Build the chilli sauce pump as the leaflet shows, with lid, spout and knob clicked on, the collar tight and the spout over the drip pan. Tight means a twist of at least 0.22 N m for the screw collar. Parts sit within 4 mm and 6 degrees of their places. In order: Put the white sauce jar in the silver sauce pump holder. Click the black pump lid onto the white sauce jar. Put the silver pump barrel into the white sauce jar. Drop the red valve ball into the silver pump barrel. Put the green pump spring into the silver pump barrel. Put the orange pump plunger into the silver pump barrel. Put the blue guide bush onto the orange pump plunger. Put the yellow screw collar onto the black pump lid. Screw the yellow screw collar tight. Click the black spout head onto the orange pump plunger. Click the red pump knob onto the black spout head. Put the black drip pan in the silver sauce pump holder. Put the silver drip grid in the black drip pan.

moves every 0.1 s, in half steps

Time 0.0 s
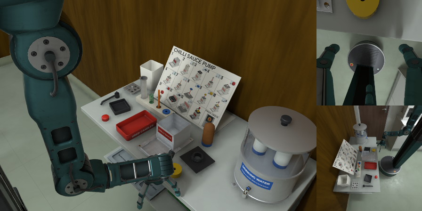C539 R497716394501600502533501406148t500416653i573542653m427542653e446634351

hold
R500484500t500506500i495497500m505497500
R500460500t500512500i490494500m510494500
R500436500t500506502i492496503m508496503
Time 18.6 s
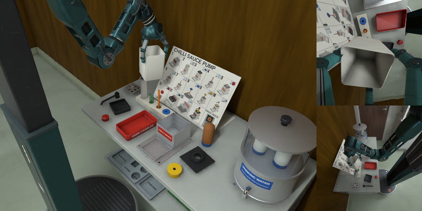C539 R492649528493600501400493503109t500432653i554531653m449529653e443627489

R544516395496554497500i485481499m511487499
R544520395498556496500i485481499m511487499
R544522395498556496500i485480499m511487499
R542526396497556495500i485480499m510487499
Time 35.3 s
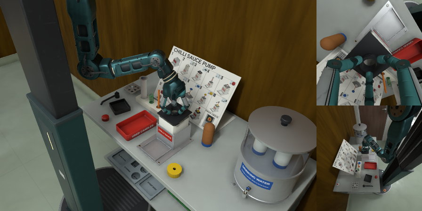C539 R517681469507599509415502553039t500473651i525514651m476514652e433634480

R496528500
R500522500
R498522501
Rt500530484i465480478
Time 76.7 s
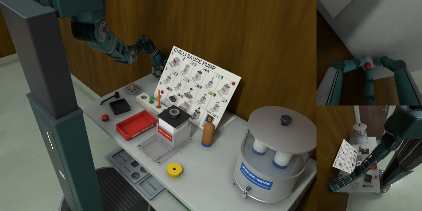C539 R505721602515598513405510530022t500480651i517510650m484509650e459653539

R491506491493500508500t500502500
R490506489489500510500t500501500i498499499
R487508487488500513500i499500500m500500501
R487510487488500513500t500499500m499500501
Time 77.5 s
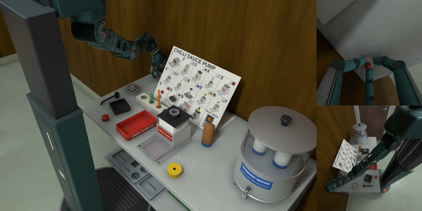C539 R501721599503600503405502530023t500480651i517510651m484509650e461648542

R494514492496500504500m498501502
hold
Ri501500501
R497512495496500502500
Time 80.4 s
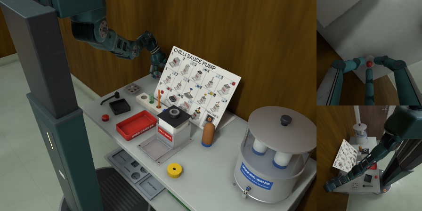C539 R500719598500600500405500530026t500479652i518511652m482511652e461648542

Rt500502499i498499499m502499499
Rt500504498i495497498m505497498
Rt500503501i498499501m502499501
Rm502499501
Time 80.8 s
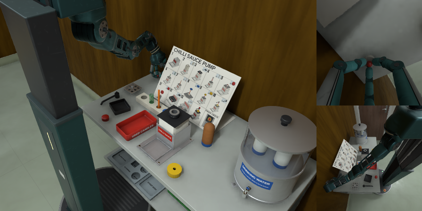C539 R500719598500600500405500530017t500483652i515509651m486508652e461648542

Rt500502502i499500502m501499502
Rt500505500i497498500m503498500
Rt500506500i496498500m504498500
R500500500t500501500i496498500m500500499
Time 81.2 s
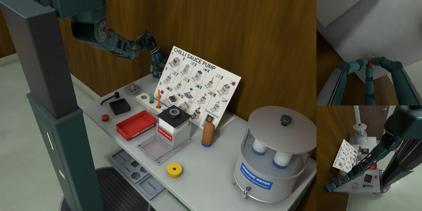C539 R500719598500600500405500530014t500486653i514508653m487508653e461648542

Rt500503498i496498498m504497498
Rt500506496i492496495m508495495
Rt500507496
Rm507496497
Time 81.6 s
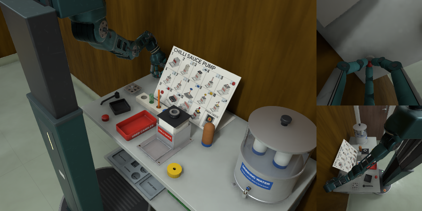C539 R500719598500600500405500530011t500487652i513507652m488507652e461648542

hold
hold
R500496500m507496496
R500494500i492496496
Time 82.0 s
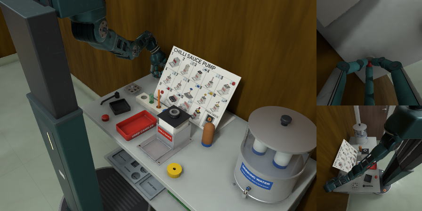C539 R500719598500600500405500530011t500487652i513507652m488507652e461648542

R500490500t500507497m508496496
R500488500i492495496
hold
R499496498
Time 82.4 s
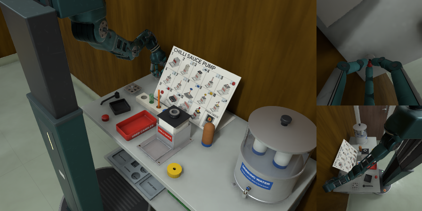C539 R500717598500600500405500530011t500487652i513507652m488507652e461649542

Ri491495495
R500500500m509495495
Rt500508496
hold
Ri490494495
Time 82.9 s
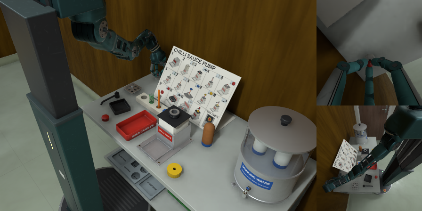C539 R500717598500600500405500530011t500487652i513507652m488507652e461649542

R500494500e500492500
R500484500e500482500
R500470500e500470500
R500460500e500462500
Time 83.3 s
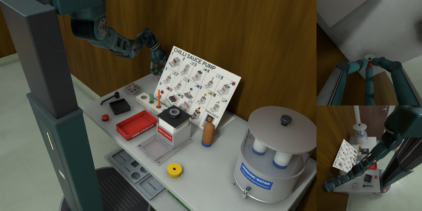C539 R500715598500600500405500530011t500487652i513507652m488507652e461646542

R500450500e500458500
R499446498e499458498
R499448498e499456498
R500450500e500454500
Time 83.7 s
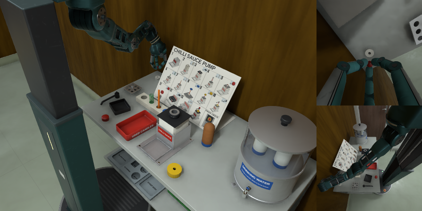C539 R500703598500600500405500530011t500487652i513507652m488507652e461637542

R500454500e501454502
R500456500e501454502
R500456500e500454500
R500454500e500454500
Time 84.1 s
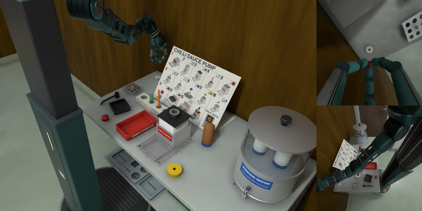C539 R500693598500600500405500530011t500487652i513507652m488507652e461627542

R500454500e500454500
R500456500e501454502
R500458500e501456502
R500456500e500456500
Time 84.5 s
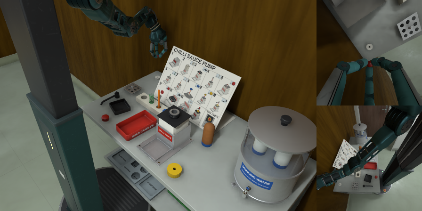C539 R500684598500600500405500530011t500487652i513507652m488507652e461618542

R500456500e500456500
R500456500e500456500
R500456500e500456500
R500458500e500456500
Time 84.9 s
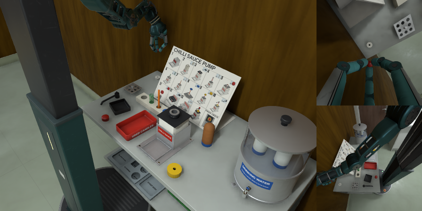C539 R500675598500600500405500530011t500487652i513507652m488507652e461609542

R500466500e501454502
R500478500e501462502
hold
hold
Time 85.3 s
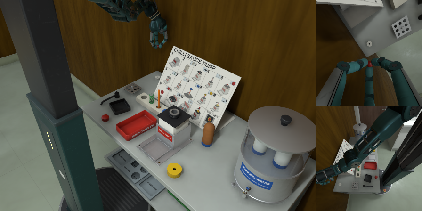C539 R500670598500600500405500530011t500487652i513507652m488507652e461601542

hold
hold
hold
R504490473500502500500
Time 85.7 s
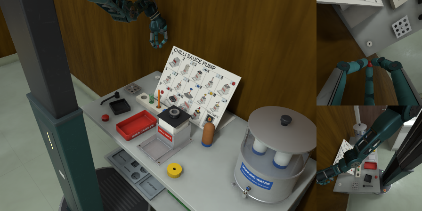C539 R500670598500600500405500530011t500487652i513507652m488507652e461602542

R508480445500504500500
R511478414500506500500
R512480400500506500500
R513486388498506501500i490493494
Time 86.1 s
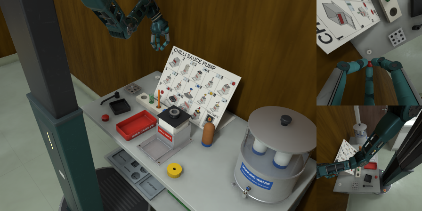C539 R503665580500600501406500534011t500487652i513507652m488507652e459615528

R515490387498506501500
R515494387498508501500
R514498390500510500500
R513500388500512500500
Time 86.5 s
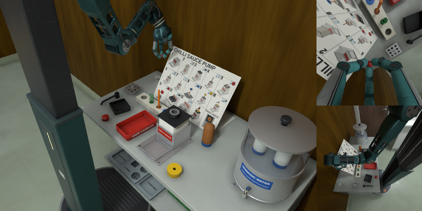C539 R505665557500600501408500540011t500487652i513507652m488507652e457625511

R513500388498514501500
R515500387498516501500
R516502389498516501500
R514504390497518499500
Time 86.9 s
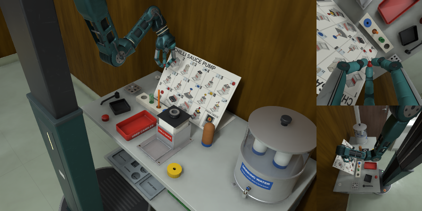C539 R508665533499600501413499550011t500487652i513507652m488507652e453630497

R514506390497520499500
R514508390500524500500
R513508388500526500500
R513510388497526499500
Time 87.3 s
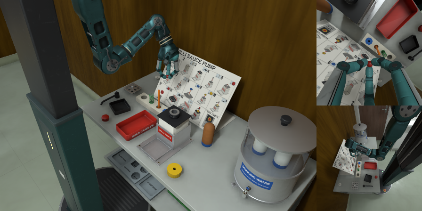C539 R511666510499600501423499564011t500487652i513507652m488507652e448632487

R515510387497528499500
R516512389497528499500
R514516390498530501500
R513520393500530500500
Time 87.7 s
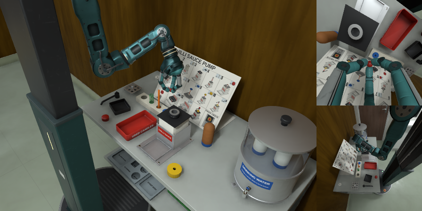C539 R514669487499600501438499578011t500487652i513507652m488507652e445633482

R513524397499530498500
R512528411497528499500
R510526430497524499500
R505516462497514499500
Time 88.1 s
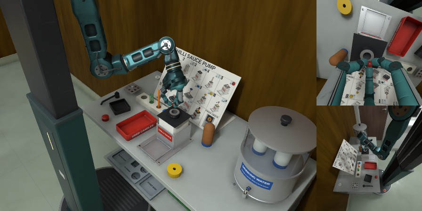C539 R516674470500600501454499589011t500487652i513507652m488507652e445633480

R503506487
Ri490493494m509495496
Ri490493494
Ri490493494
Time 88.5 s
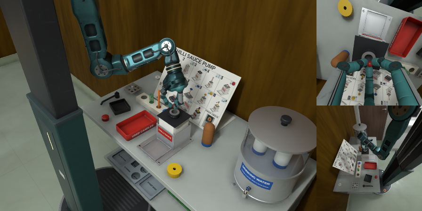C539 R516675469500600500454500589011t500487652i513507652m488507652e445633480

Ri490493494
R500506500i490493494m509495495
R502514499i490493494
R503522501i490493494
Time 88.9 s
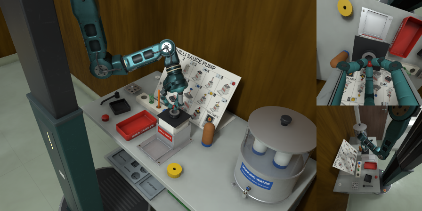C539 R517677469500600500454500589011t500487652i513507652m488507652e444633480

R503524501i490493494
R502522499i490493494
R502518499i490493494
R500510500i490493494
